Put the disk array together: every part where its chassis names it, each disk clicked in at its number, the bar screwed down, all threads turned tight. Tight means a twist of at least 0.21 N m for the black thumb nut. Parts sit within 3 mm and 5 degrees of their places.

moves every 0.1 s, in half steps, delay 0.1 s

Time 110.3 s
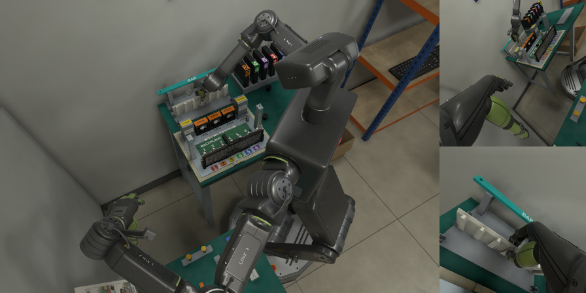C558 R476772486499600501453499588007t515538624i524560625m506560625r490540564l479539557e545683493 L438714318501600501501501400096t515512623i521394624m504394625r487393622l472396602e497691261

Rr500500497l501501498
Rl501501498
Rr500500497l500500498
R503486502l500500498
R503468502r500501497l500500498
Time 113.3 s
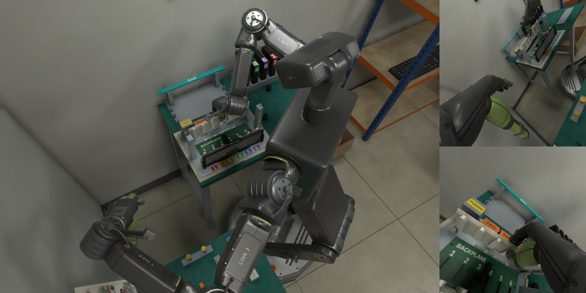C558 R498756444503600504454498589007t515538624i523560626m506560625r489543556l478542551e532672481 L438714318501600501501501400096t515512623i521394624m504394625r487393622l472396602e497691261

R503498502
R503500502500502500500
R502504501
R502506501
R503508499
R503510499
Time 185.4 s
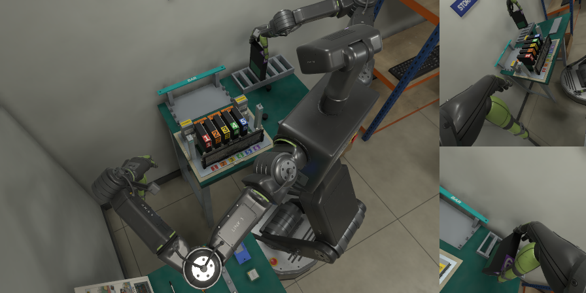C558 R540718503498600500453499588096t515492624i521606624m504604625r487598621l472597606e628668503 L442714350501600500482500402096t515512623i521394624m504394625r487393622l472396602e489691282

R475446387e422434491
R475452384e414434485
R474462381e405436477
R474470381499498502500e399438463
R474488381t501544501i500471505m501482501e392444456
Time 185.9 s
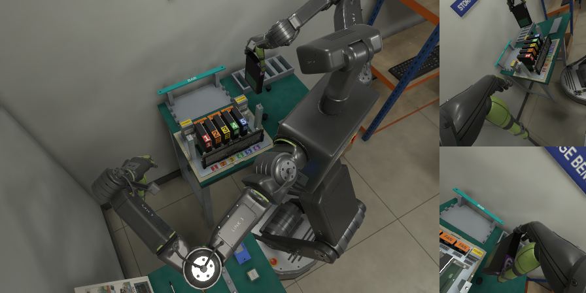C558 R532706469498600500452499588096t515492624i521606624m504604625r487598621l472597606e602649498 L442714350501600500482500402096t515512623i521394624m504394625r487393622l472396602e489691282

R476508385e385456449
R481534403499500502500e390478452
R487558426e402502460
R493574457e419524474
R497580479e437536486
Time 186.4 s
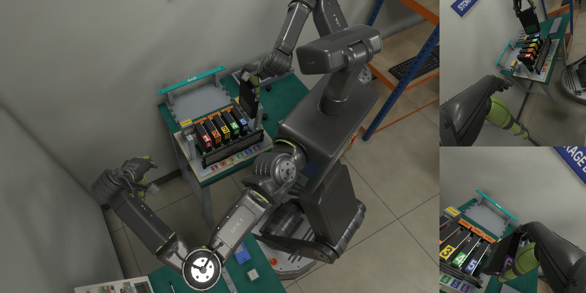C558 R527718446497600500452499588096t515492624i522606624m505604626r487598621l472597606e575645487 L442714350501600500482501402096t515512623i521394624m504394625r487393622l472396602e489690282

R502568494e456536494
R504548498e471528497
R504522498e484514499
Re494504498
hold
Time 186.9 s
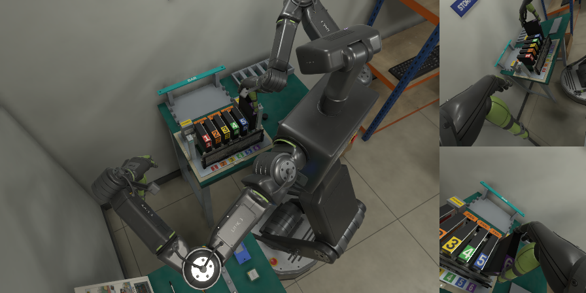C558 R526730445497600500452499588096t515492624i522606624m505604626r487598621l472597606e567651486 L442714350501600500482501402096t515512623i521394624m504394625r487393622l472396602e489691282

hold
R505496503498502499500
R508500506
R508506503t502543502i498471505
R507514500
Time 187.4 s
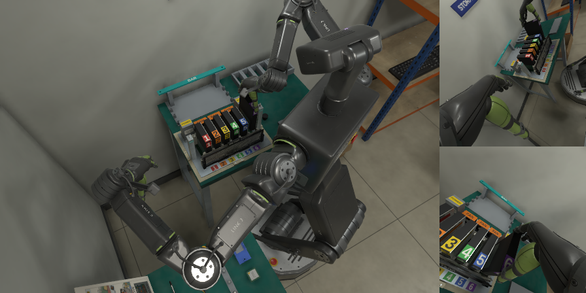C558 R527731446498600499453500588096t515492624i522606624m505604626r487598621l472597606e568652487 L442714350501600500482501402096t515512623i521394624m504394625r487393622l472396602e489691282

R503522499
R501528498
R501538498
R501544498
R503546499501502498500
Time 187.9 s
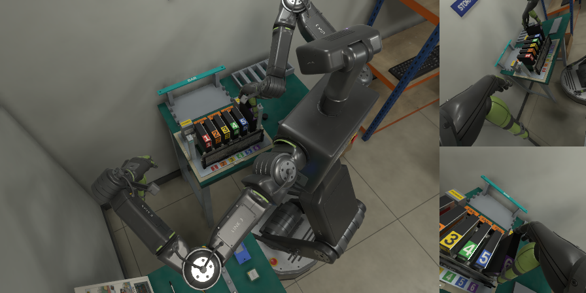C558 R527741445498600499453500588096t515491624i521605624m504603626r487598621l472597606e563659487 L442714350501600500482501402096t515512623i521394624m504394625r487393622l472396602e489691282

R503540499
R503530499500500500500
R503520499
R504508501
hold
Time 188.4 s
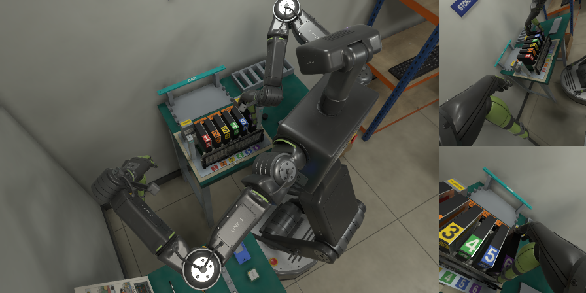C558 R527750445498600500453499588096t515491624i521605624m504603626r487598621l472597606e559665486 L442714350501600500482501402096t515512623i521394624m504394625r487393622l472396602e489691282

hold
hold
R503504499
R503510499
R504516501
R504522501e495530504
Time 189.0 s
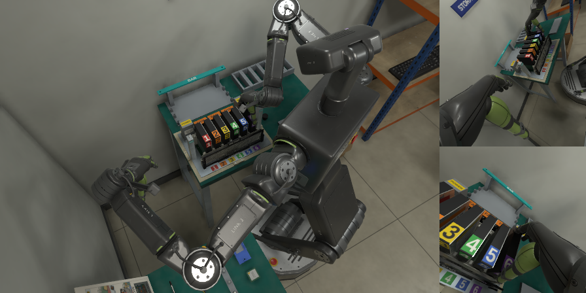C558 R527750445497600500453499588096t515490624i521605624m504603626r487598621l472597606e559665486 L442714350501600501482501402096t515512623i521394624m504394625r487393622l472396602e489691282

R506526502t501548501i499474505m500485500e496538507
R506528502e496540507
R506530499e490532500
hold
hold
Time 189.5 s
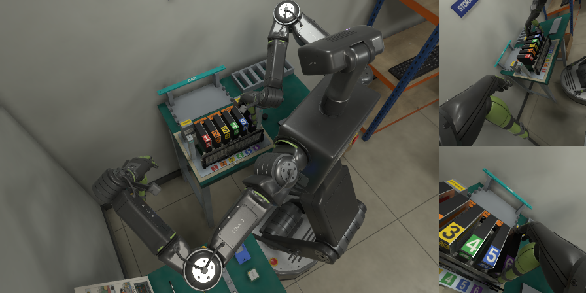C558 R527751445497600500454498589096t514491624i520607624m503604625r487598621l472597606e559670488 L443714350500600501482501402096t515512623i521394624m504394625r487393622l472396602e489690283

hold
R506530502
hold
R506528502
R506516502
R506508502t502536503i500480505m501489501
R504506501t500511502i500493502m500496500l500501500
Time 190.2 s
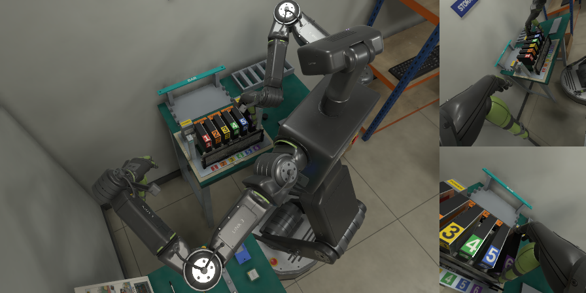C558 R527750445498600500454499589096t514491624i520607624m503604625r487598621l472597606e559669488 L442714350501600501482501402096t515512623i521394624m504394625r487393622l472396602e489691283

Rt500499500i500501500m500501500r500501500
Rt500497499i500503498m500503500r500504500l500503499
Rt500497499i500507497m500505499r500506500l500504498
Rt500493496i500509494m500508497r500514497l500512492
Rt501493495i500510493m500506497
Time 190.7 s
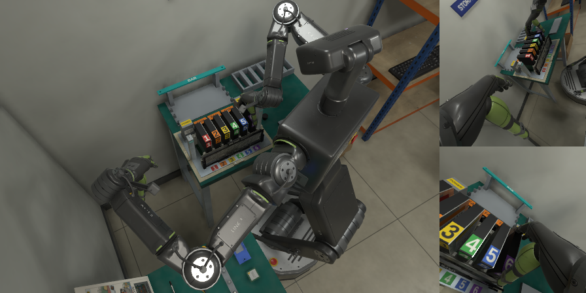C558 R527751445498600500453500588096t514485622i520612621m503610624r487606621l472602604e559670488 L442714350501600500482501402096t515512623i521394624m504394625r487393622l472396602e489691283

Rt501496497i501502497
R504496501t501499500i501497502l499504497
R504482501m501500500l499504497
R503466499i500497502
R503458499t500501500
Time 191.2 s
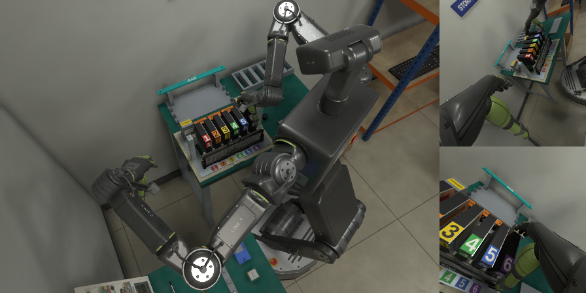C558 R527748445498600499453500588096t515481620i521613620m504613622r487613619l472608600e560667488 L442714350501600500482501402096t515512623i521394624m504394625r487393622l472396602e489691283

R502462501
R502478501
R504492501
hold
hold
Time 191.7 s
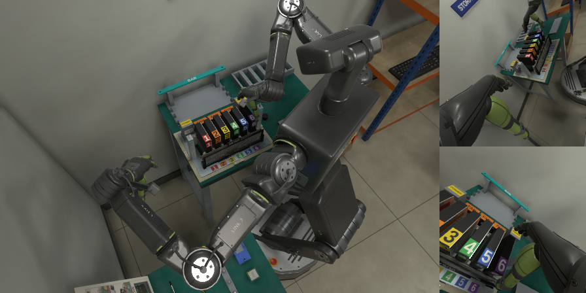C558 R527743445498600499453500588096t515482620i521612620m504613622r487613619l472608600e562664488 L442714350501600500482501402096t515512623i521394624m504394625r487393622l472396602e489691283

hold
hold
hold
R503500499
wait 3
Rm500498500
Rt500501501i498498501m500481501r500491502l499501499
Rt500503502i496496502m500450488r500463499l501482507
Rt500505503i495494503m501439465r502434476l505447500
Ri496495502m502457457r503441450l507434472
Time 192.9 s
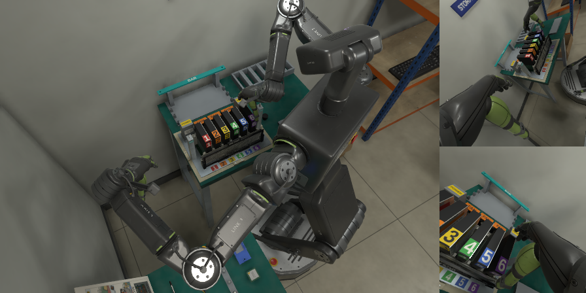C558 R527743445498600499453500588086t515484621i517609622m504562609r486570615l474583608e562664488 L442714350501600500482501402096t515512623i521394624m504394625r487393622l472396602e489691283

Rm502482471r503469455l505456453
Rt500502501r501494476
Rm500498493l500500484
Rr500500498l500500496
Rr500500498
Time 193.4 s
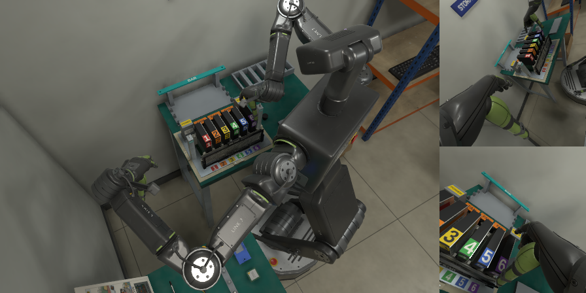C558 R527743445498600499453500588072t515488623i515605623m506544577r490540571l478539561e562664488 L442714350501600500482501402096t515512623i521394624m504394625r487393622l472396602e489691283

Rr500500498
Rr500500498
Rr500500498
Rr500500498
R498494506t500509501i500484502
R485486519t500511501i500482502
R465482537t500514501i500484501
R444488558t500512500i500488500
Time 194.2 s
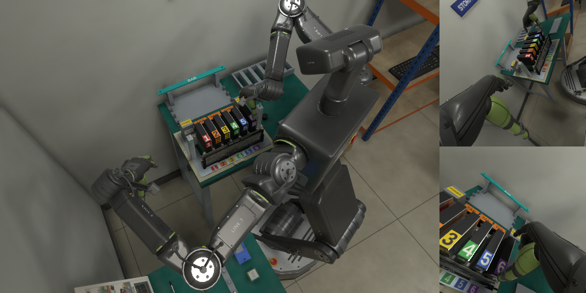C558 R524741448498600499453500588054t515498624i515589625m506543575r490540567l478539560e565663490 L442714350501600501482501402096t515512623i521394624m504394625r487393622l472396602e489691283

R427500576t500512500i500488500
R417508587500500500500t500512500i500488500
R415514590t500512500i500495500
R413518589t500510500i500495500e493516500
R413522589502500501500t500499500e482522495
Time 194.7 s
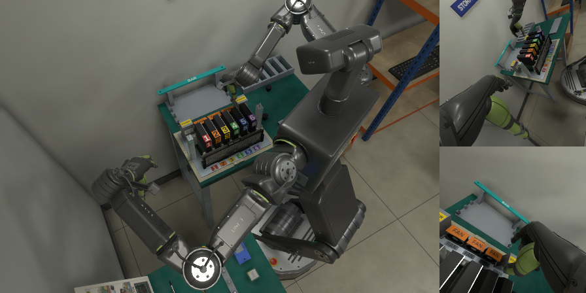C558 R503743469499600499453501588028t515516625i515575626m506543574r490540567l478539560e569666494 L442714350501600500482501402096t515512623i521394624m504394625r487393622l472396602e489691283

R415524587t500510498i501484497m500500498r500501498l501501498
R415526587t500504500i500498500m500501500r500500499l501500500
R415530587m500500501
R417532584m500500501
R421532577502500501500
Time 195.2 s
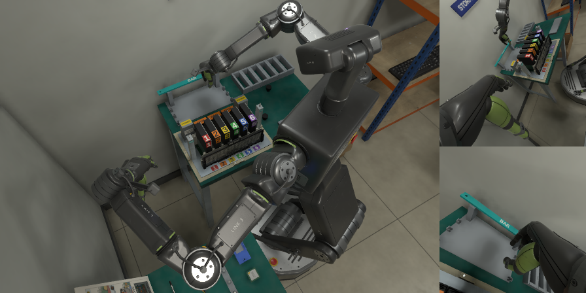C558 R482749491500600500453500588018t515523624i516569625m506544574r490540566l479539560e563674491 L442714350501600500482501402096t515512623i521394624m504394625r487393622l472396602e489691282

R431532567
R450530548
R471524529
hold
R500502500
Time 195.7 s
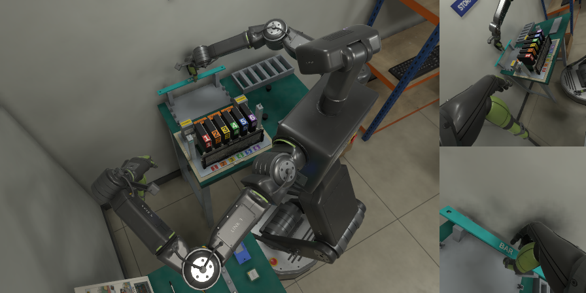C558 R466757507500600500453499588020t515522625i516570626m506543574r490540566l479539560e552686483 L442714350501600500482501402096t515512623i521394624m504394625r487393622l472396602e489691282

hold
hold
hold
hold
R501498498
hold
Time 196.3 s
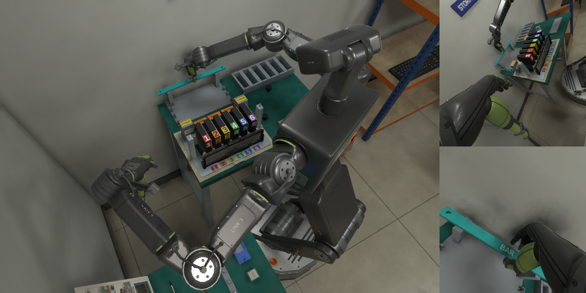C558 R466757507499600501453499588020t515522625i516571626m506543574r490540566l479539560e552686483 L442714350501600501482501402096t515512623i521394624m504394625r487393622l472396602e489691282

hold
hold
R502506504
R503514507498502499500t500507500i500495500
R505518503
R503518502500500500500t500506500i500495500
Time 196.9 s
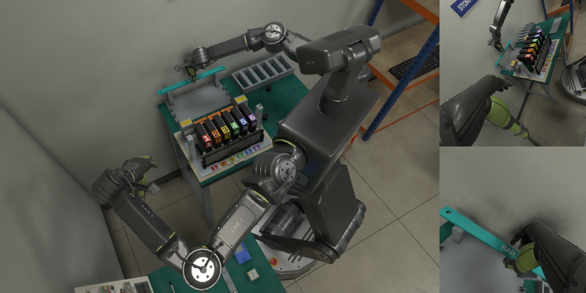C558 R465759507500600500454500589015t515525625i516568626m506543574r490540566l479539560e551688482 L442714350501600501482501402096t515512623i521394624m504394625r487393622l472396602e489691282

R503512499t500505500i500495500
Rt500504500i500499500
Rt500504499i500495499l500500499
Rt501509497i501489497m500500497r500501498l500500498
Rt501514495i502483494r500500497l501500497
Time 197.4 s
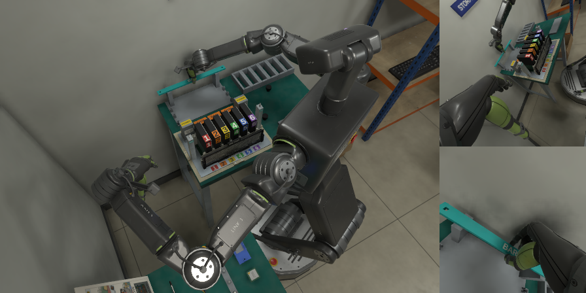C558 R465762508500600500454499589009t515530624i515564626m506543573r490540565l479539558e551689482 L442714350501600500482501402096t515512623i521394624m504394625r487393622l472396602e489691282

Rt501515495m500500497r500500497
Rt501517495i502484495m500500497r500500497l501501497
Rm500500497r500500497
Rm500500497r500500497l500500498
Rm500500497r500500497l500500498
R504496501
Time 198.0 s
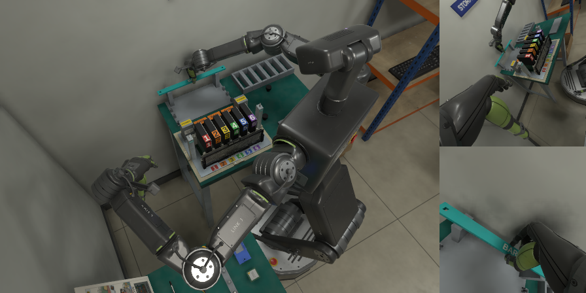C558 R465762507500600500454499589008t515530624i515564625m506544568r490540560l479539554e551689482 L442714350501600500482501402096t515512623i521394624m504394625r487393622l472396602e489691282

Rm500500497r500501497l500501498
hold
Rm500500497l500501498
hold
Ri503484495m500501498r500501499l500501499
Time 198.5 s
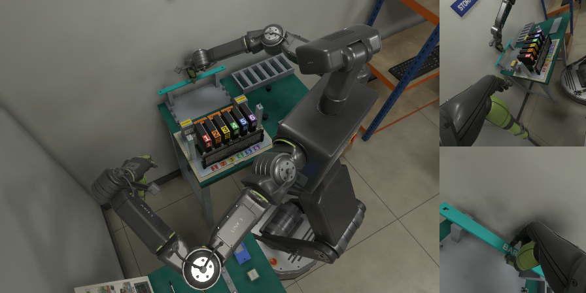C558 R465762508500600500454499589008t515530624i515564625m506544563r490541557l478541551e551689482 L442714350501600500482501402096t515512623i521394624m504394625r487393622l472396602e489691282

R507484497
R510466490
R520450470r499502499
R535444441
R547444416
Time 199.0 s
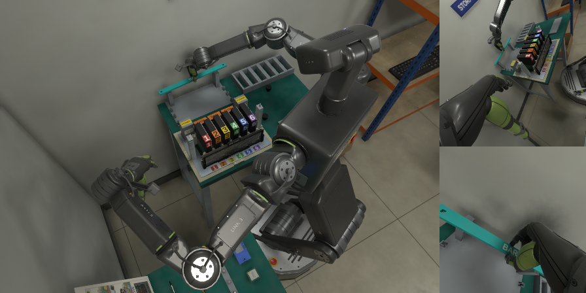C558 R469754501499600500454499589009t515530624i516564625m506545562r490543556l478541551e555681486 L442714350501600500482501402096t515512623i521394624m504394625r487393622l472396602e489691282

R556448400
R560452393
R562458390
R563462388
R562466387e490460479
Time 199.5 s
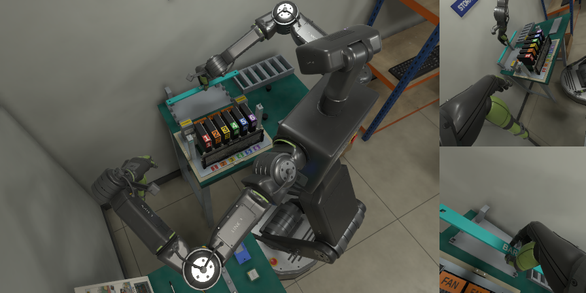C558 R484742473499600500454499589009t515530624i516564625m506545562r490543556l478541551e559668487 L442714350501600501482501402096t515512623i521394624m504394625r487393622l472396602e489691282

R563468386499500497500
R563472386
R563478388
R560488393
R551498411
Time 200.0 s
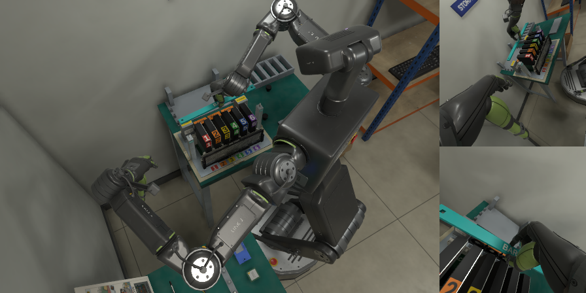C558 R500737443500600501454499589009t515530624i516564625m506545562r490543556l478541551e553661479 L442714350501600501482501402096t515512623i521394624m504394625r487393622l472396602e489691282

R535510437t503516495
R522514464
R512508486
R506500499498500499500
hold
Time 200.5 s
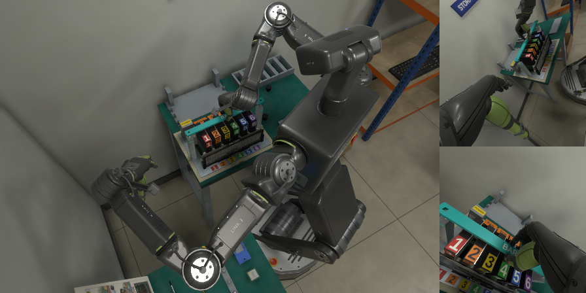C558 R504739434500600500454500589009t516530624i516564625m506545562r490543556l478541551e549662474 L442714350501600500482501402096t515512623i521394624m504394625r487393622l472396602e489691283

hold
R502500497
R502502497499500502500
R501508498
R503514499
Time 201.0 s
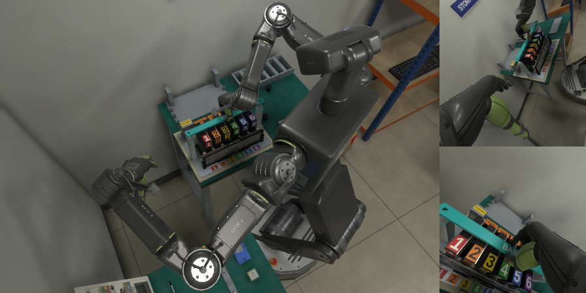C558 R504740434500600499454501589009t516530624i516564625m506545562r490543556l478541551e549663474 L442714350501600501482501402096t515512623i521394624m504394625r487393622l472396602e489691283

R504520501
R504520501
R503520499
R503518499
hold
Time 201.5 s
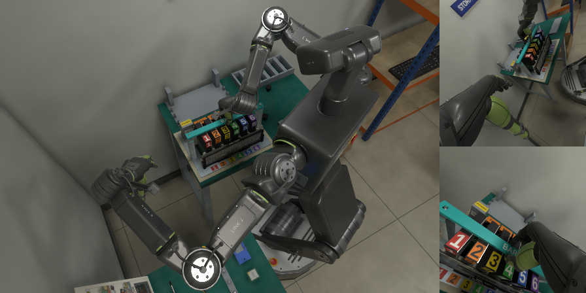C558 R504746434500600499454501589009t516530624i516564625m506545562r490543556l478541551e547667474 L442714350501600500482501402096t515512623i521394624m504394625r487393622l472396602e489691283

R503500499
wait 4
R502498501
hold
hold
hold
R504500501t501508498i501492498
Rt500501500i500499500
Rt500498500i500502500
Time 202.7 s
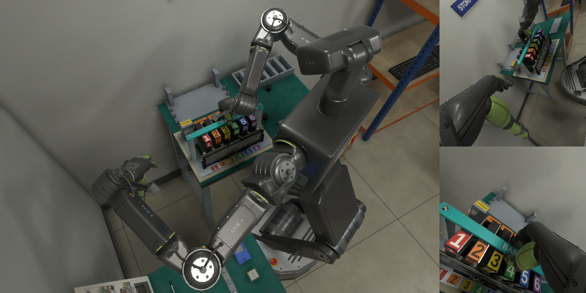C558 R504747434500600499454500589010t516530624i516565626m506545562r490543556l478541551e547667474 L442714350501600501482501402096t515512623i521394624m504394625r487393622l472396602e489691283

Rt500496500i500504500
Rt500493500i500507500m500499503r500499502l500499501
Rm500499507r501497503l501497503
Ri500503500m500498507r500499505l501498505
Ri499500500m500500506r500499503
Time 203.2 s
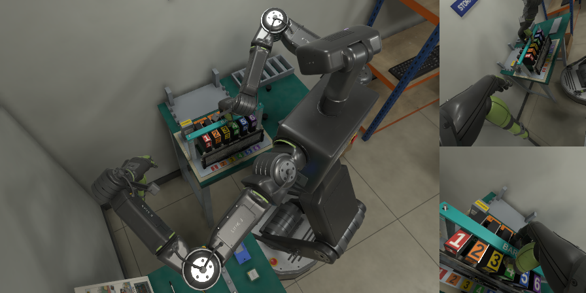C558 R504747434500600499454501589020t515523625i516572626m506543569r490541559l479539554e547667474 L442714350501600500482501402096t515512623i521394624m504394625r487393622l472396602e489691283

R502490501m500500505r500501505l500500502
R502478501r500499505l500501503
R503474499
Rm500501501r500500502l500500502
Rr500500501l500500501
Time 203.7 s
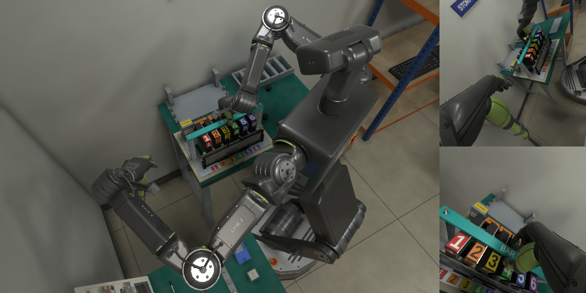C558 R504743434500600499454500589020t515522625i515572626m506543573r490540565l478540558e548665474 L442714350501600500482501402096t515512623i521394624m504394625r487393622l472396602e489691283

hold
Rl501500501
Rt500499500i500501500m500500501
Rt499492501i501510501m499501512
Rt499480501i502521501m498510532
Rt500472499i504525499m498539546
Rt500474497i507522497m498560536
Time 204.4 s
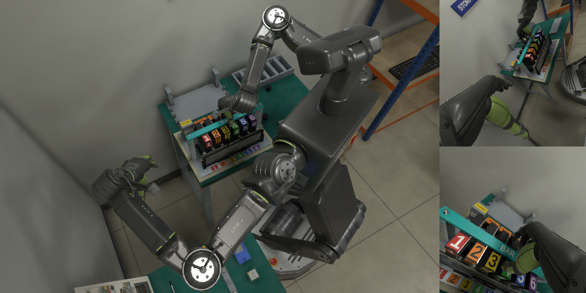C558 R504743434500600499454501589055t515503626i517592627m504555608r490540566l479539559e548665474 L442714350501600500482501402096t515512623i521394624m504394625r487393622l472396602e489691283

Ri507514497m502545516
Rm503527502
hold
hold
hold
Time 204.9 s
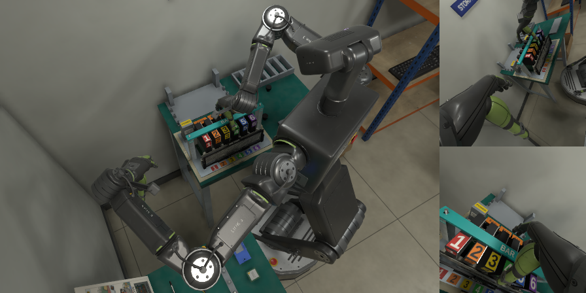C558 R504743434500600499454501589096t515488623i524606624m507606625r490540566l479539559e548665474 L442714350501600500482501402096t515512623i521394624m504394625r487393622l472396602e489691283

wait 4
R511482512500506500500t500514502i500487502m500491501
R521466526500510500500t500518501i500483501m500487500
R537466552500520500500t500515501i500486501m500488500
R555478576500528500500t500512500i500489500m500489500
R565492593500534500500t500514500i500488500m500488500
